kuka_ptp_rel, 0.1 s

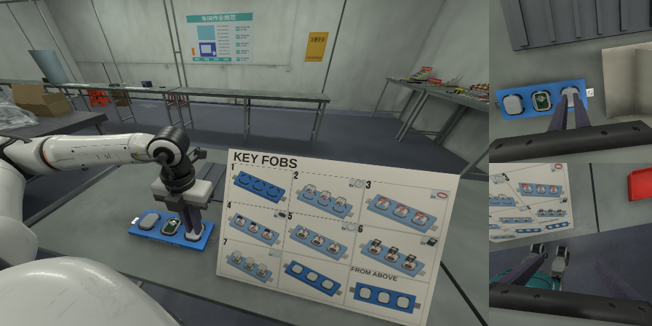R joints 130 51 -87 119 -50 106 -106, 299 -201 1072, 0 0 -100, 0 -100 0, 128. L joints 89 82 -85 137 -88 93 75, 301 309 856, 0 0 -100, 33 -94 0, 14. Torso joints 275. Base. Camera 143 45 1262, 70 44 -56, 53 -85 0

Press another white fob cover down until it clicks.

R: PTP_REL {A1 0.06, A2 0.16, A3 0.05, A4 0.15, A5 0.06, A6 0.01, A7 0.03}
L: PTP_REL {A1 0.48, A2 -0.02, A3 0.55, A4 0.13, A5 0.74, A6 0.65, A7 0.17}
